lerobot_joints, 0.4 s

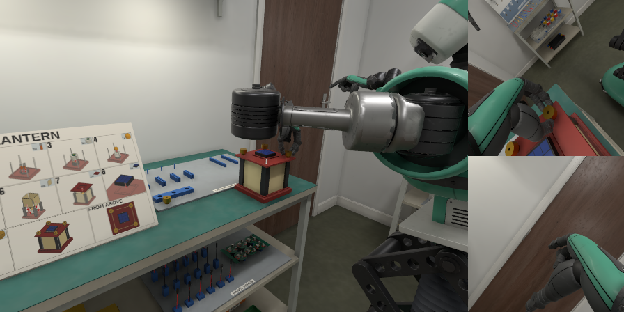R joints 67 96 -48 121 -135 34 -126, 564 -381 329, 65 0 -76, 76 -1 65, 72, tips 16 -12 123, 15 106 123, 6 44 74, -10 40 66, -21 39 59. L joints 98 42 -88 96 118 -67 -51, 475 52 156, 0 0 -100, 17 99 0, 19, tips 11 -30 123, 24 -65 125, 6 -63 123, -10 -40 64, -21 -39 58. Torso joints 224. Base. Camera -97 763 416, 74 -61 -30, -63 -78 4
{"right_j1.pos": 67.2, "right_j2.pos": 96.2, "right_j3.pos": -48.0, "right_j4.pos": 120.9, "right_j5.pos": -134.6, "right_j6.pos": 33.6, "right_j7.pos": -125.5, "right_grip.pos": 75, "right_thumb_x.pos": 15.6, "right_thumb_y.pos": -12.2, "right_thumb_z.pos": 123.1, "right_index_x.pos": 15.0, "right_index_y.pos": 105.9, "right_index_z.pos": 123.4, "right_middle_x.pos": 5.9, "right_middle_y.pos": 43.5, "right_middle_z.pos": 74.0, "right_ring_x.pos": -9.9, "right_ring_y.pos": 39.7, "right_ring_z.pos": 65.9, "right_little_x.pos": -21.5, "right_little_y.pos": 39.3, "right_little_z.pos": 59.5, "left_j1.pos": 98.1, "left_j2.pos": 42.4, "left_j3.pos": -87.7, "left_j4.pos": 95.8, "left_j5.pos": 118.0, "left_j6.pos": -67.4, "left_j7.pos": -51.3, "left_grip.pos": 20, "left_thumb_x.pos": 11.4, "left_thumb_y.pos": -30.1, "left_thumb_z.pos": 122.9, "left_index_x.pos": 23.7, "left_index_y.pos": -64.8, "left_index_z.pos": 124.7, "left_middle_x.pos": 5.9, "left_middle_y.pos": -63.0, "left_middle_z.pos": 123.0, "left_ring_x.pos": -9.9, "left_ring_y.pos": -39.9, "left_ring_z.pos": 64.2, "left_little_x.pos": -21.3, "left_little_y.pos": -39.2, "left_little_z.pos": 57.8, "t1.pos": 224.1, "forward.pos": 0.0, "left.pos": 0.0, "turn_left.pos": 0.0}

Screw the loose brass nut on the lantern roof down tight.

{"right_j1.pos": 67.2, "right_j2.pos": 96.0, "right_j3.pos": -47.9, "right_j4.pos": 120.8, "right_j5.pos": -134.6, "right_j6.pos": 33.7, "right_j7.pos": -125.6, "right_grip.pos": 75, "right_thumb_x.pos": 15.6, "right_thumb_y.pos": -12.4, "right_thumb_z.pos": 123.1, "right_index_x.pos": 15.0, "right_index_y.pos": 106.0, "right_index_z.pos": 123.4, "right_middle_x.pos": 5.9, "right_middle_y.pos": 43.5, "right_middle_z.pos": 73.9, "right_ring_x.pos": -9.9, "right_ring_y.pos": 39.8, "right_ring_z.pos": 65.8, "right_little_x.pos": -21.3, "right_little_y.pos": 39.4, "right_little_z.pos": 59.4, "left_j1.pos": 103.7, "left_j2.pos": 50.1, "left_j3.pos": -94.1, "left_j4.pos": 111.4, "left_j5.pos": 97.7, "left_j6.pos": -51.5, "left_j7.pos": -6.9, "left_grip.pos": 33, "left_thumb_x.pos": 16.5, "left_thumb_y.pos": -22.8, "left_thumb_z.pos": 125.2, "left_index_x.pos": 24.1, "left_index_y.pos": -69.4, "left_index_z.pos": 125.4, "left_middle_x.pos": 5.9, "left_middle_y.pos": -68.9, "left_middle_z.pos": 125.9, "left_ring_x.pos": -10.2, "left_ring_y.pos": -40.0, "left_ring_z.pos": 66.6, "left_little_x.pos": -21.0, "left_little_y.pos": -38.9, "left_little_z.pos": 60.2, "t1.pos": 224.2, "forward.pos": -0.1, "left.pos": -0.1, "turn_left.pos": 0.0}
